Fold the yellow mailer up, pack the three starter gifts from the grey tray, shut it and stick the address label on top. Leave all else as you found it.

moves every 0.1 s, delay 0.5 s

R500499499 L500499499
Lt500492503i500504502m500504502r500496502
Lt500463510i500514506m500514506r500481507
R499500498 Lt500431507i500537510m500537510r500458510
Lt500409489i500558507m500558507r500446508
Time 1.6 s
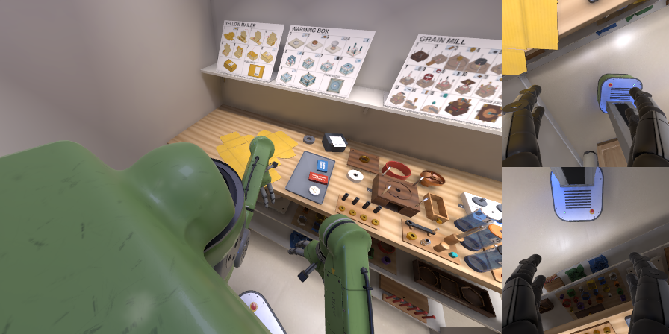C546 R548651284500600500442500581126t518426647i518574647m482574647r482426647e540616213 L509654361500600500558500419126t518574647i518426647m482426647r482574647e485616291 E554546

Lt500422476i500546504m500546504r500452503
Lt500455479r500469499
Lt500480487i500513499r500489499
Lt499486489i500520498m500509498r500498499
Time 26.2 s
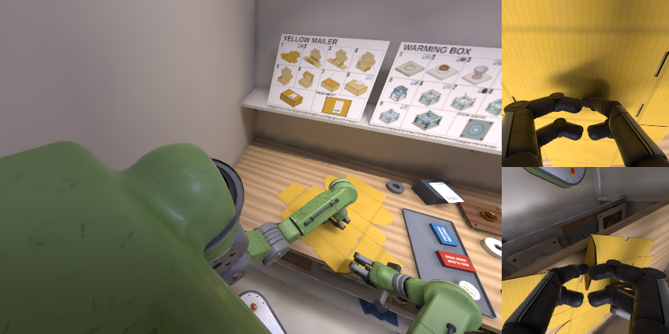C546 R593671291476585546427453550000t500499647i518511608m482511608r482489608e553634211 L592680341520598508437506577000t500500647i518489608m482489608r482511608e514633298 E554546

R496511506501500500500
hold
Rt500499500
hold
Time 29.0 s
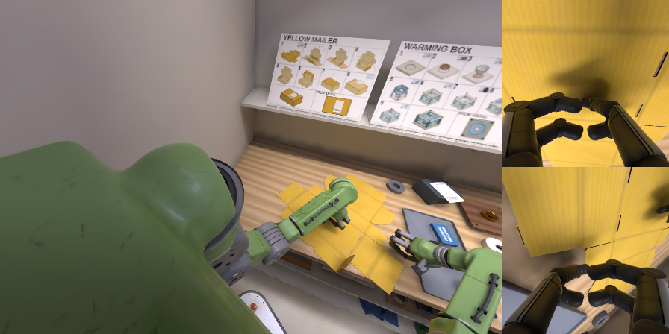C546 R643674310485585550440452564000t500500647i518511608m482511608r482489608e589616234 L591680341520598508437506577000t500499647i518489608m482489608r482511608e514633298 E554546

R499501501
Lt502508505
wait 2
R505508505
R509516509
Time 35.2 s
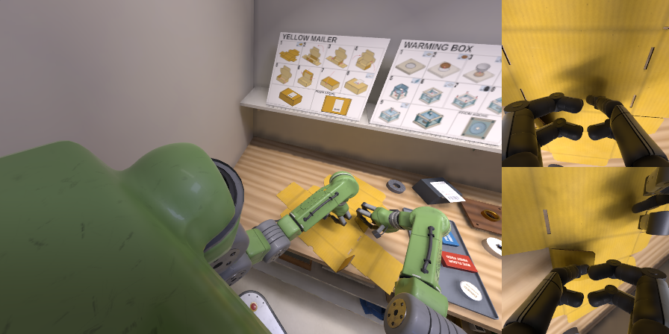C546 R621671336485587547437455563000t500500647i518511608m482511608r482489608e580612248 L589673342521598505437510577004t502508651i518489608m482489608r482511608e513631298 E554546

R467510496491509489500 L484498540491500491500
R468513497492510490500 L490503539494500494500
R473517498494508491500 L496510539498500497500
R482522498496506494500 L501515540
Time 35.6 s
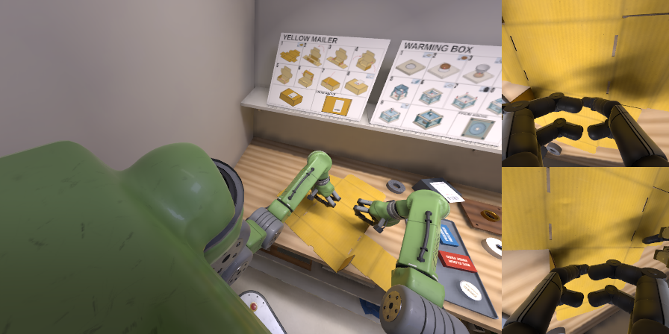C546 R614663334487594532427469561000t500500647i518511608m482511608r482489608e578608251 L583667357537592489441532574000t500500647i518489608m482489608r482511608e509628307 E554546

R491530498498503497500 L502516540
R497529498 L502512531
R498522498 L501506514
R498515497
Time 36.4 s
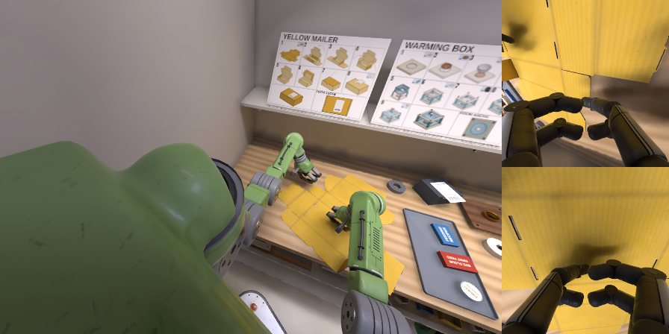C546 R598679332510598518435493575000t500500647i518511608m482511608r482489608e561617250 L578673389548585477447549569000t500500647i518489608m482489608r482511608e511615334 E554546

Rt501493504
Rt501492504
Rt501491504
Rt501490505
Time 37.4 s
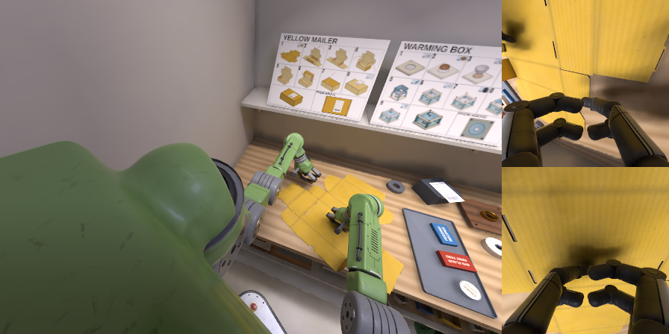C546 R599681334511597520435492575000t500503644i518511608m482511608r482489608e561618251 L578673390548585478446547570000t500500647i518489608m482489608r482511608e512614336 E554546

Rt501489506
Rt501488506 L501501501
Rt502487507 L501511501
L500520501
Rt502487507 L501521500
Rt502486507 L503515499
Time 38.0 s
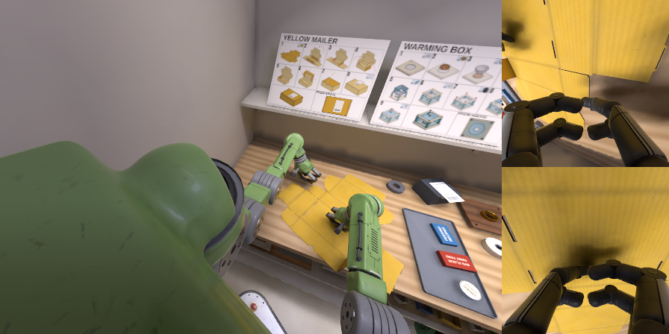C546 R599680334511597520435492575000t500503645i518511608m482511608r482489608e562618251 L579673391547585478446548570000t500500647i518489608m482489608r482511608e512614337 E554546

Rt502486507 L504509496
Rt502485507 L506503494
Rt503485507 L507502493
L507500493
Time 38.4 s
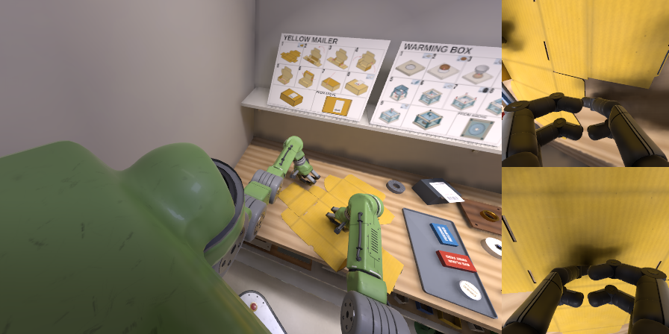C546 R599680334511597520435492575000t500502646i518511608m482511608r482489608e562618251 L579679391547585478447548570000t500500647i518489608m482489608r482511608e513614338 E554546

Rt503485506 L506496494
L506492495
L506488496t501494498
Rt503486506 L506486496
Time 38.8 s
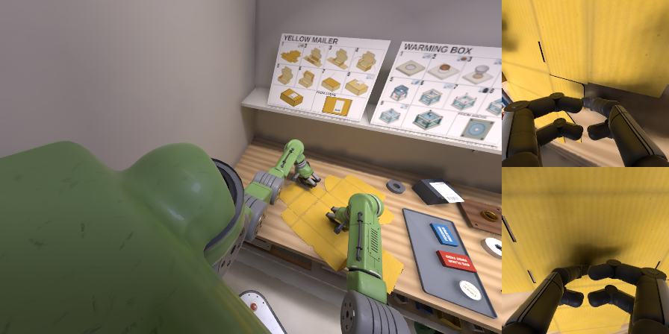C546 R599680334511597520435492575000t499501646i518511608m482511608r482489608e562618251 L581681389547585479446547570000t500501647i518489608m482489608r482511608e514615337 E554546

R498518495 L507486494t501491497
Rt504486507 L508487493t501490496
L509488491t501489496
L510491490t501488495
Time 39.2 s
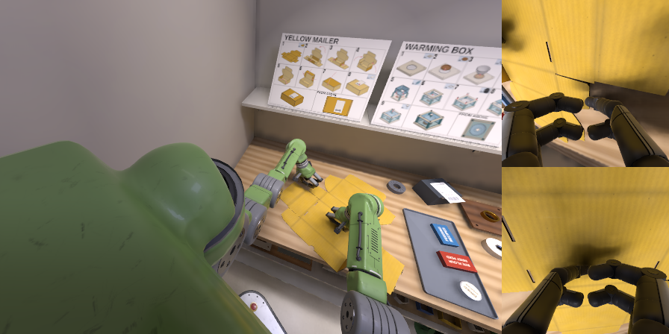C546 R599680334511597520435492575000t500500646i518511608m482511608r482489608e562618251 L582678388547586479446547570003t500507649i518489608m482489608r482511608e514616335 E554546

L508496492t502487495
Lt502487495
L504505496
Lt501496499
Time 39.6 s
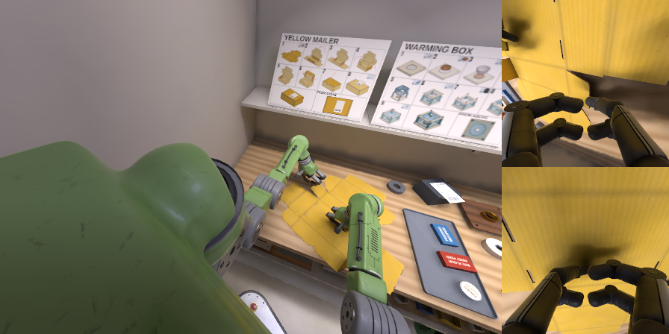C546 R600680334511597520435492575000t500500647i518511608m482511608r482489608e562618251 L583671386547586480446547570002t499507649i518489608m482489608r482511608e515616333 E554546

Lt501498500
Rt505484507 Lt501501502
hold
L500503499t501504503
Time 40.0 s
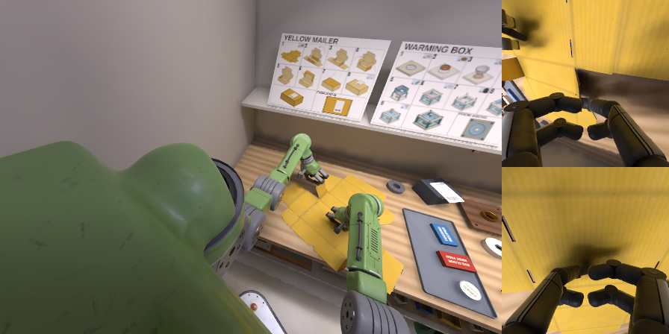C546 R599680334511597520435492575000t499501646i518511608m482511608r482489608e562618251 L585669385548585479446547570000t500493643i518489608m482489608r482511608e515616332 E554546

Rt505484507 L495500505t501506504
L490500512t501507504
L490509513t501506503
L492521510t500507502
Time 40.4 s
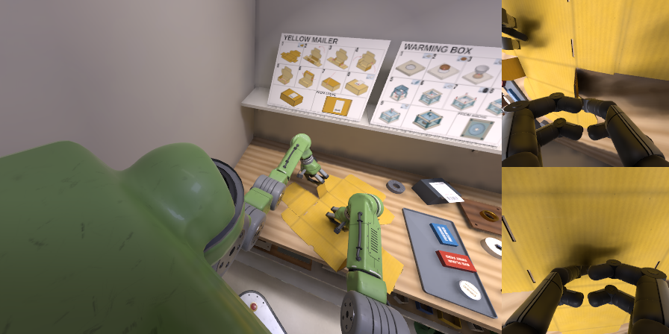C546 R599680334511597520435492575000t500501646i518511608m482511608r482489608e562618251 L585669385548585479447548570000t500489641i518489608m482489608r482511608e515616333 E554546

L494528507t499504501
L496526505
Rt505485507 L506516494
L516504483
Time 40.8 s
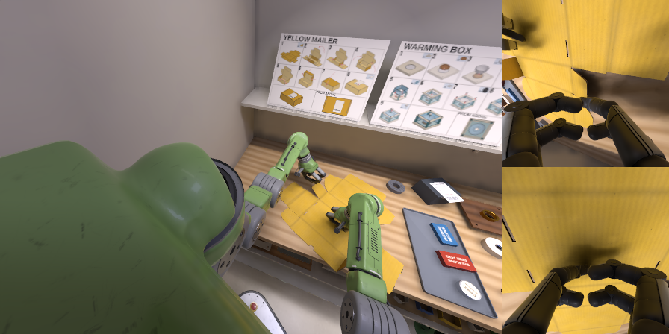C546 R599680335511597520435492575000t500501646i518511608m482511608r482489608e562618251 L581670388548585478447548570000t501496646i518489608m482489608r482511608e513614335 E554546

L518490479
Rt506486507 L515478482
L515476483
L517479481
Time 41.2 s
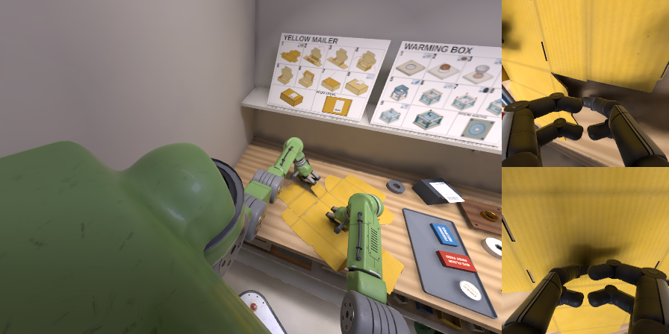C546 R599680334511597520435492575000t500500646i518511608m482511608r482489608e562618251 L579680390548585478447548570000t500500647i518489608m482489608r482511608e513614337 E554546

Rt505486508 L519487478
L522494475t500498499
L522504475t500497499
L520511477
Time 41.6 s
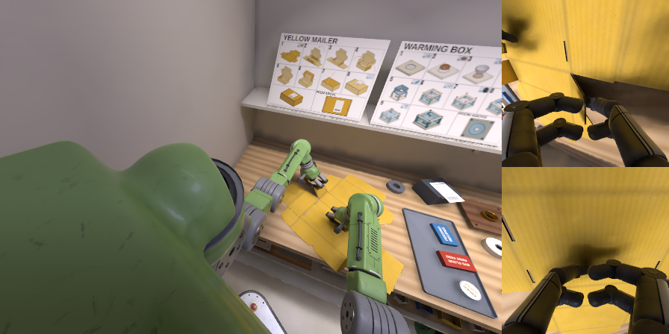C546 R599680335511597520435492575000t500500646i518511608m482511608r482489608e561618251 L586674382547585479446547570000t500501647i518489608m482489608r482511608e514618332 E554546

L517520480
L514523484
L508517491
hold
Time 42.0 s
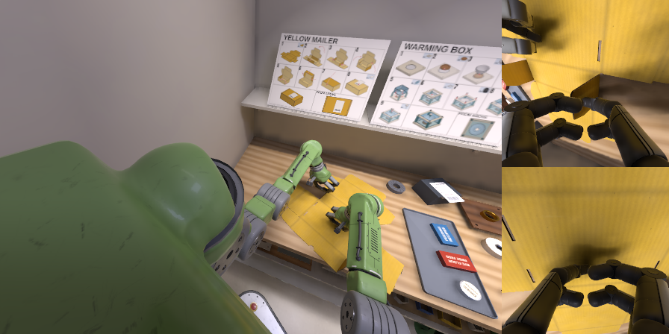C546 R599680334511597520435492575000t500501647i518511608m482511608r482489608e562618251 L594670373547585479446547570000t500501647i518489608m482489608r482511608e517619326 E554546

Rt505485507
hold
Rt505484507 Lt500501500
L499499502
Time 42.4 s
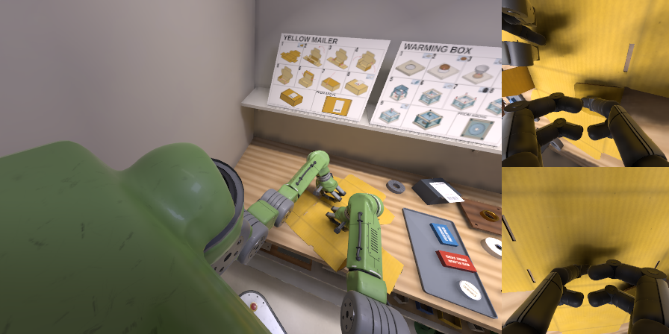C546 R599680335511597520435492575000t500501646i518511608m482511608r482489608e561618251 L601678365547585478446547570000t500499646i518489608m482489608r482511608e520622321 E554546

Re500502500 L490487509e496501504
L480475518t500502501e492499508
Re500507501 L471475521e495497506
L465482520e485497507
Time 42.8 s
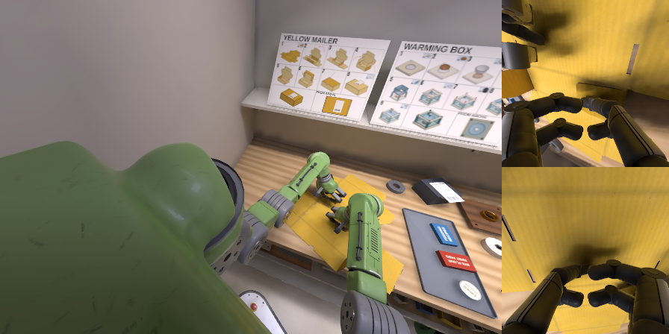C546 R599680335511597520435492575000t500501646i518511608m482511608r482489608e562618251 L601678365548585478446548570000t500498646i518489608m482489608r482511608e520622321 E554546

L460492513499502500500e481503502
L457498505499504500500e479508497
L456504494500505500500e477514491
Rt505485507e500506501 L456507487500506501500e477515485
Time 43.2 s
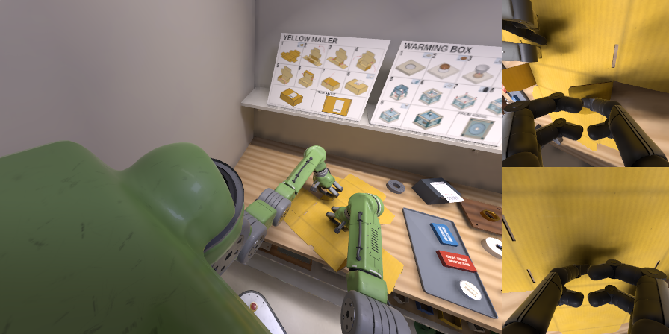C546 R599680335511597520435492575000t500501646i518511608m482511608r482489608e561618251 L595671370548585479446547570000t500500647i518489608m482489608r482511608e518622323 E554546

L455509483499507501500
L455509482499508501500
L456508481499508501500
L456508481499507501500
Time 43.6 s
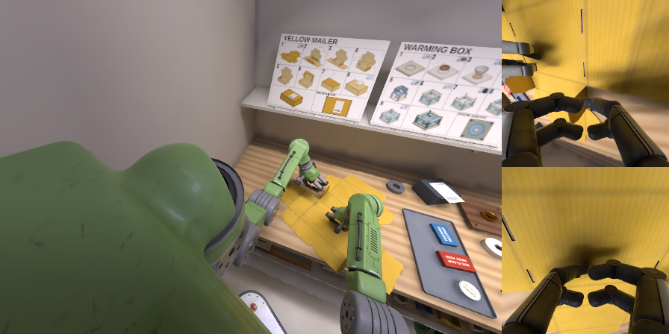C546 R599681335511597520435492575000t500500646i518511608m482511608r482489608e562619251 L578668374548585477449548571000t500500647i518489608m482489608r482511608e510624323 E554546

L458509482499507500500
L462508484499507500500
L475505490
Rt505486507 L489503495499503501500
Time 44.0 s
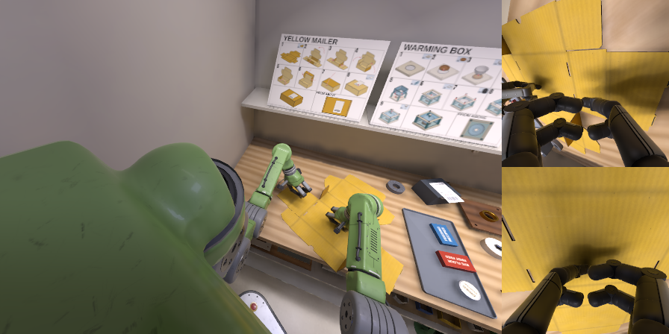C546 R599680335511597520435492575000t500500646i518511608m482511608r482489608e562619251 L559672366545585473456547576000t500500647i518489608m482489608r482511608e500631316 E554546

hold
hold
hold
hold
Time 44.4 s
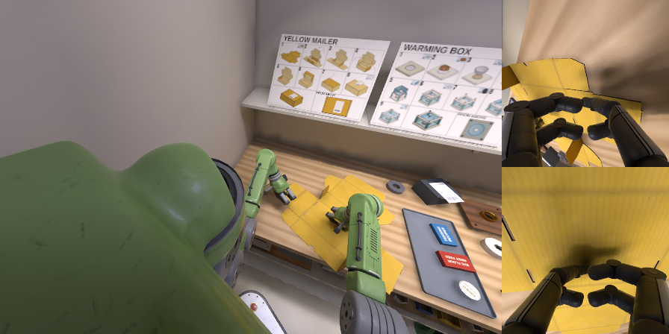C546 R599680335511597521435492575000t500500647i518511608m482511608r482489608e562619251 L542675359543585469463548580000t500500647i518489608m482489608r482511608e491634308 E554546

L496508495
L492516491
L495518492
L501515495
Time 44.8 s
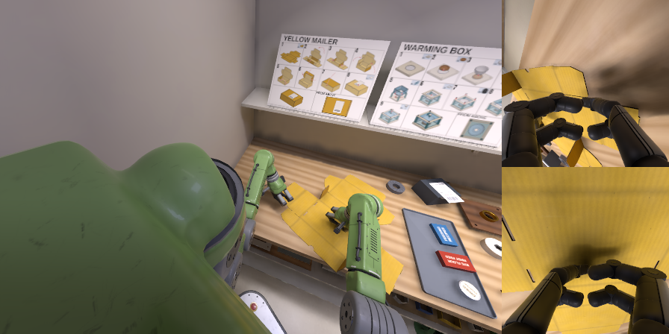C546 R599680335511597520435492575000t500500646i518511608m482511608r482489608e562620251 L540675359541585468464548580000t500500647i518489608m482489608r482511608e490633307 E554546

L505508495
L506503494
Rt505487507 L506501493
L507500493
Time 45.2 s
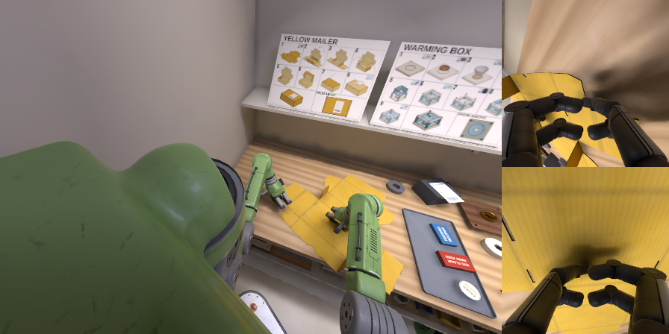C546 R599680335511597521435492575000t500500646i518511608m482511608r482489608e562620251 L538679356541585468464548580000t500500647i518489608m482489608r482511608e489635304 E554546

Rt505487506 L507497494
Rt505488506 L506492495t500497499
L506488495t500494498
L507486495
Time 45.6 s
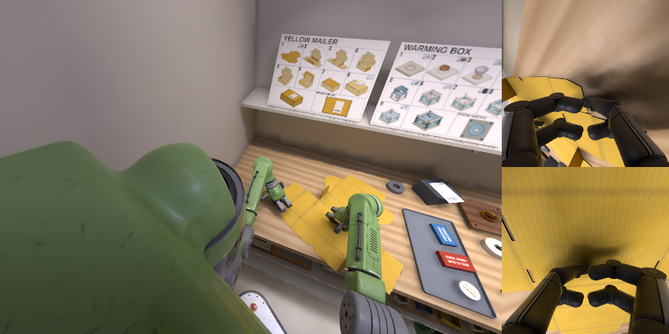C546 R599680335511597520435492575000t500500647i518511608m482511608r482489608e562620251 L539682354541585468464548580000t500500647i518489608m482489608r482511608e489637302 E554546

Rt505488506 L508487494
L509487493499500499500t500490496
Rt505489506 L510488491t500489495
L511490490t499487495
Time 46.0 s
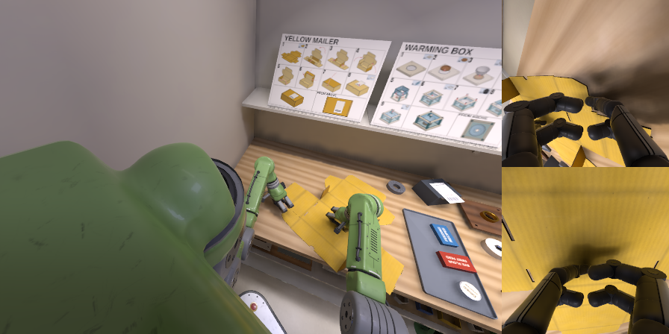C546 R600680334511597520435492575000t500499647i518511608m482511608r482489608e562620251 L540679353541586468463547580003t500507650i518489608m482489608r482511608e490636301 E554546

L510496492t500487494
Rt505490506 Lt500487494
Lt501492496
hold
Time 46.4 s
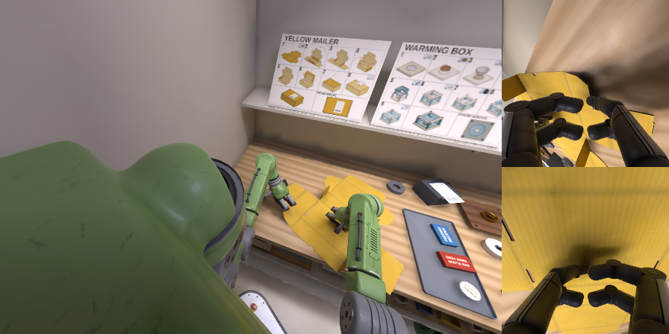C546 R600680334512597520435492575000t500499647i518511608m482511608r482489608e563620251 L542672351541586469463546580004t500509650i518489608m482489608r482511608e490634300 E554546

Lt500502502
Lt500498500
L499500502t500500501
Rt505487506 L494497508t501500500
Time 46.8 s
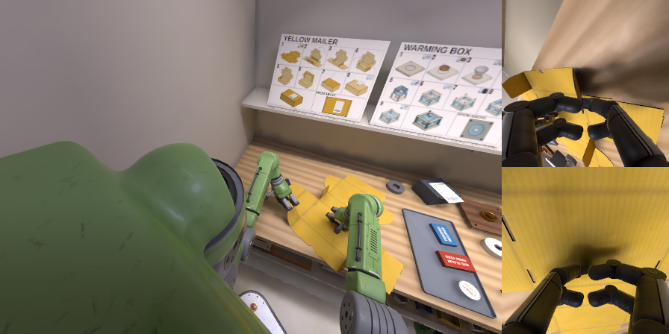C546 R599681335511597520435492575000t500501646i518511608m482511608r482489608e562620251 L543670350541585469463547580000t500494643i518489608m482489608r482511608e490633300 E554546

L490497513
Rt505486507 L490508513t500502501
Rt504487507 L492521510t499506503
L494528508t499506503
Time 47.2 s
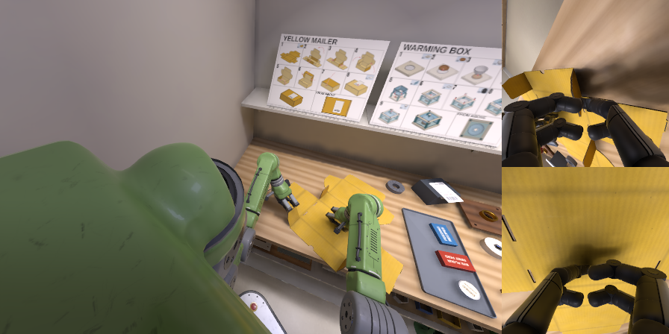C546 R599681335511597520435492575000t500502646i518511608m482511608r482489608e562620251 L543670349541585468464548580000t500493644i518489608m482489608r482511608e490633300 E554546

L496527505
L506516494
L515504483t500501500
L517489480
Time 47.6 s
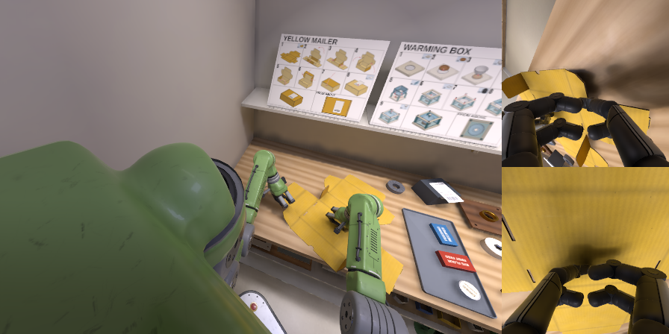C546 R599681335511597520435492575000t501501646i518511608m482511608r482489608e562620251 L539672354542585468464548580000t501494644i518489608m482489608r482511608e489632302 E554546

L516478482
L516476483
L517480481
L519487478
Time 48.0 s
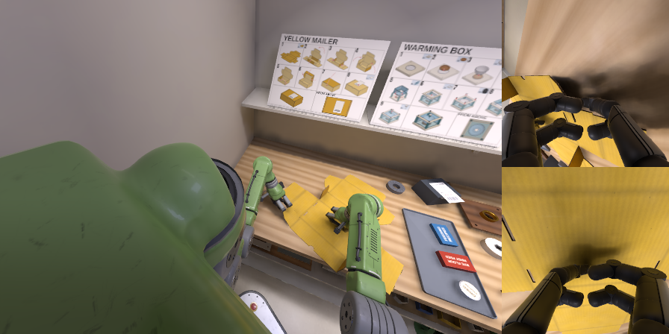C546 R599681334511597520435492575000t500500646i518511608m482511608r482489608e562620251 L540681353542585468464548580000t500499647i518489608m482489608r482511608e489636302 E554546

L521495476
L522504476t500498499
L520512478
L517519480t500497499
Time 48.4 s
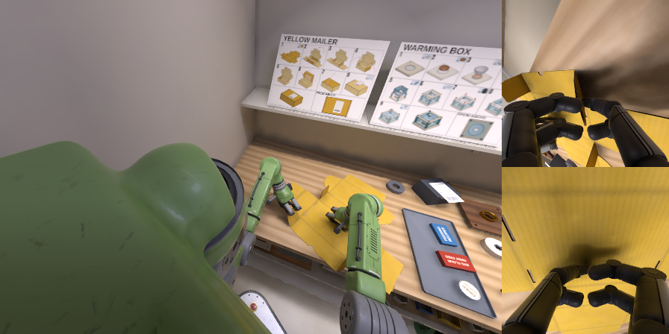C546 R599681335511597520435492575000t500501646i518511608m482511608r482489608e562620252 L547673345541585469463547580000t500501647i518489608m482489608r482511608e489635297 E554546

L514523484
L508516491
Lt501500500
hold
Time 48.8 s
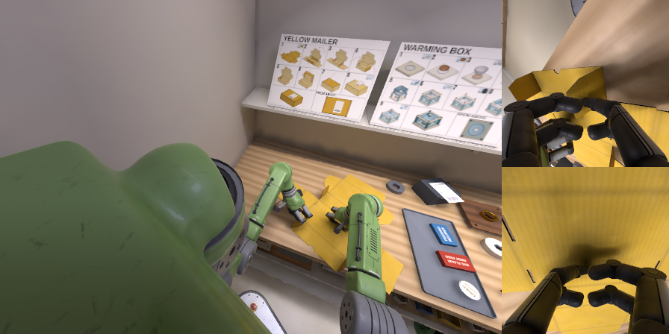C546 R599681335511597520435492575000t500501646i518511608m482511608r482489608e562620252 L555672335541585468463547580000t500501647i518489608m482489608r482511608e490635293 E554546

Lt501501500
L501498501501500500500t500502501
L501482505503500503500
Rt504487507 L501465509505500507500t500502501
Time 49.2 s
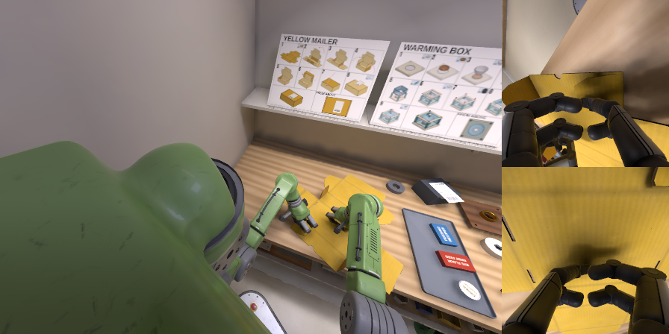C546 R599681335511597520435492575000t500501646i518511608m482511608r482489608e562620252 L560679330541585468464548580000t500498646i518489608m482489608r482511608e489638289 E554546

L501459512508503510500
L500463514510505513500
Re500504499 L498470515512506515500e517470511
L496476513512504516500
